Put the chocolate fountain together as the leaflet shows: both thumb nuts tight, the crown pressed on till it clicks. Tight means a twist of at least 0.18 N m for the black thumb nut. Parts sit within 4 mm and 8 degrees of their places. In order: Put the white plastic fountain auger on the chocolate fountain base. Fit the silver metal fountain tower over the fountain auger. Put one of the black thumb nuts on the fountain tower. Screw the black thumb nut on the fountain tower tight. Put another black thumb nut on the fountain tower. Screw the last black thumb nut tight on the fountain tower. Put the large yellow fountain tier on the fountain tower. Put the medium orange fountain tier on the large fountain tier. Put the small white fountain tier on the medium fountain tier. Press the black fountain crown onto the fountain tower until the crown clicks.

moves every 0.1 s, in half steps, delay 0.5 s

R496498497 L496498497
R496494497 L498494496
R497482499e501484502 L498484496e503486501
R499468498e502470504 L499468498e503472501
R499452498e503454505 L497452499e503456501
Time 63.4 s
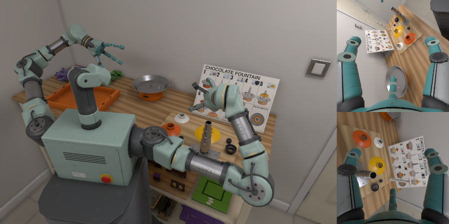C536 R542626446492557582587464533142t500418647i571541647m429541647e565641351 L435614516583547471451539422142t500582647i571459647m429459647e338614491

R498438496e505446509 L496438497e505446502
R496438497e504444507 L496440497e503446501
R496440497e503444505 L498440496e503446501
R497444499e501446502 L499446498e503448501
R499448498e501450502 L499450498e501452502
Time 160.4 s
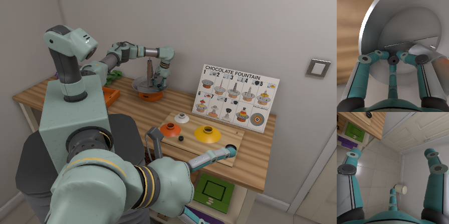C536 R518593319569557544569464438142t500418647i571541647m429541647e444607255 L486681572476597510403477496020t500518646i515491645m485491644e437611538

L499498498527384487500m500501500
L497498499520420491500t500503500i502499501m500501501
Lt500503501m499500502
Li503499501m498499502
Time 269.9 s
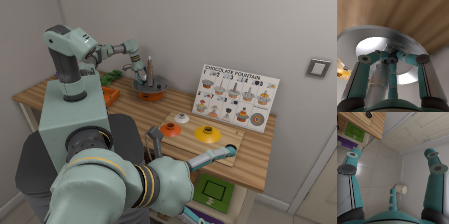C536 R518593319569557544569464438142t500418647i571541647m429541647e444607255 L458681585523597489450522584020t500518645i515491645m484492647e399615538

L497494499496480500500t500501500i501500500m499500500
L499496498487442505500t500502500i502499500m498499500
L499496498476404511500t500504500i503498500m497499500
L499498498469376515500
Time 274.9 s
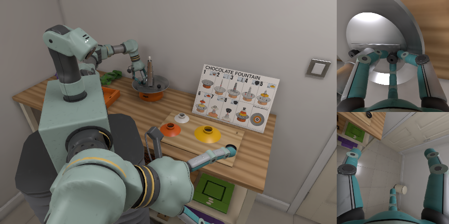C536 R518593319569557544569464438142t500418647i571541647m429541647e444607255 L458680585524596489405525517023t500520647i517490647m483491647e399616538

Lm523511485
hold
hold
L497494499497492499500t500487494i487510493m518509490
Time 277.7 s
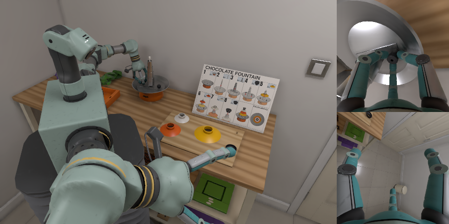C536 R518593319569557544569464438142t500418647i571541647m429541647e444607255 L458681585524596489415526545021t500519646i515490646m484491646e399616538

Lt500486493i484512491m521510487
L497494499501500497500t500484492i482513489m523512485
Lt500482491i480515487m525513483
hold
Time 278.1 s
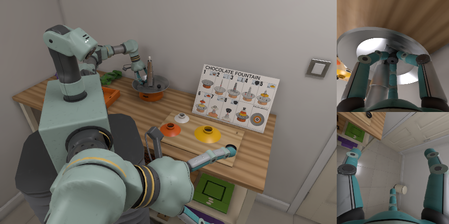C536 R518593319569557544569464438142t500418647i571541647m429541647e444607255 L458681585523597489452521585020t500518645i514490645m484492646e399616538

hold
L500494500498492501500t500487493i485511491m520510488
L500494500496480502500t500495498i495504498m507503497
L499494498487442505500t500501500i501500500m499500500
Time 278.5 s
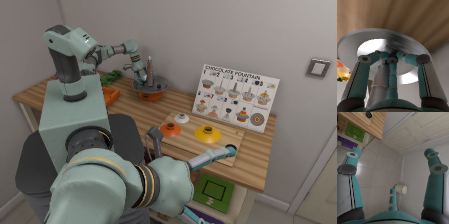C536 R518593319569557544569464438142t500418647i571541647m429541647e444607255 L458681585524597489453521586020t500518645i514490645m484492646e399616538

L497494499478404510500t500502500i501499500m498499500
L497496499468376513500t500503500i502498500m497499500
L499498498467368514500t500503500
L501498497468370513500t500502500m498500499
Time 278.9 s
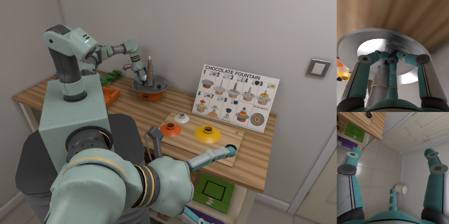C536 R518593319569557544569464438142t500418647i571541647m429541647e444607255 L458681585523597489449522583021t500518645i515490645m484491646e399616538

L499498498471384514500
L499498498480420509500m499500500
hold
hold
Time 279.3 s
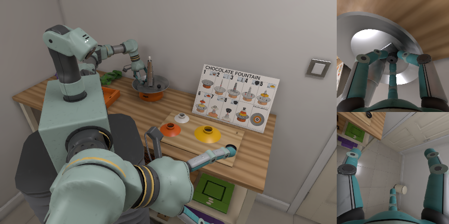C536 R518593319569557544569464438142t500418647i571541647m429541647e444607255 L458680585524596489410526534027t500522646i518489646m481490647e399616538

L499496498500498500500m499499500
hold
hold
L499496498502506499500t500498501i499501501m504501500
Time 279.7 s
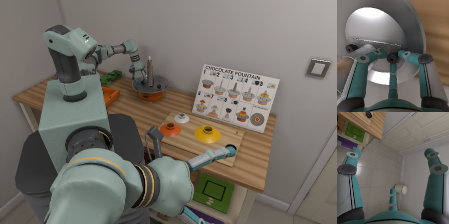C536 R518593319569557544569464438142t500418647i571541647m429541647e444607255 L458680585524596489405521479029t500522646i518489645m480489646e399616538

L499496498505520497500t500497501i498501501
L499496498515558494500t500497501
L497498499524596489500i496502500m504502500
L497498499531624485500t500496498i496503498m503502498
L497498499533632484500t500490495i489507494m510506494
L499498498533630486500t500485492i483512489m517510490
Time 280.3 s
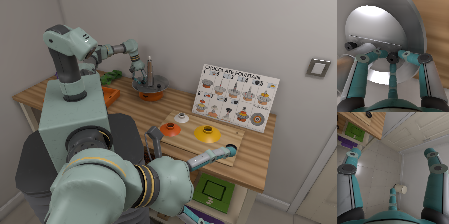C536 R518593319569557544569464438142t500418647i571541647m429541647e444607255 L458680585524596489404522480028t500521646i518489646m480489646e399616538

L499496498530616488500t500483492i480514487m521511488
L499496498520580491500t500482491i478515486m523512486
Lt500487494i485512491m518508491
Li486511492
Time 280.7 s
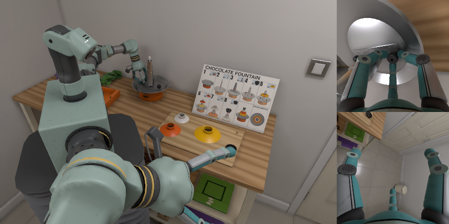C536 R518593319569557544569464438142t500418647i571541647m429541647e444607255 L458680585524596489410527536023t500519647i516489647m483491646e399616538

Li487512492m518507491
Li486512491m519508489
Lt500485493i484514490m521509488
Lt500484492i482514488m523510486
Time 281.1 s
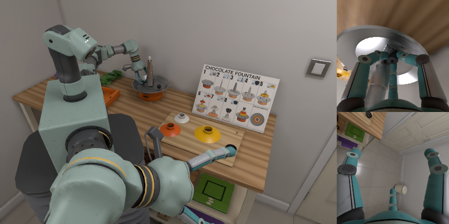C536 R518593319569557544569464438142t500418647i571541647m429541647e444607255 L458681585523597489451522584020t500518646i514490645m484492646e399617538

L497496499500496500500t500492496i490508495m512505494
L497496499498490501500t500501500i499500500m499500500
L497496499492462502500t500502500i501499500m498499500
L499496498482424508500t500503500i502499500m498499500
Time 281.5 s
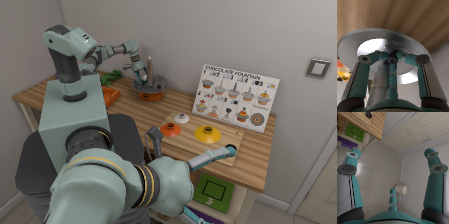C536 R518593319569557544569464438142t500418647i571541647m429541647e444607255 L458681585523597489452521585020t500518646i515490645m484492646e399617538

L499496498473388513500t500503500i503498500m498499500
L499498498469370515500
L499498498467368516500m498499500
L499496498468374513500t500502500i502500500m498498500
L498496496475402509500
